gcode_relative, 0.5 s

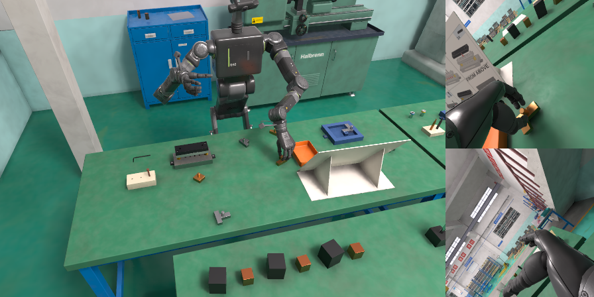R 523 -282 476, 56 82 14, 81 -57 11, 96, tips 15 -12 123, 21 106 124, 4 106 125, -13 107 122, -28 104 102. L 627 83 46, -1 0 -100, -98 -22 0, 20, tips 15 -30 124, 24 -64 125, 6 -64 125, -10 -40 66, -22 -39 59. Base. Camera 1675 -439 1081, -74 15 -65, 21 98 -2

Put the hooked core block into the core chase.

T2 G91 G1 X0.5 Y-0.5 Z-5.3 A-0.4 B0.0 C0.0 S6.5
T2 M100 (thumb) -0.1 -4.6 0.0
T2 M100 (index) 0.0 6.1 0.1
T2 M100 (middle) 0.0 7.5 0.1
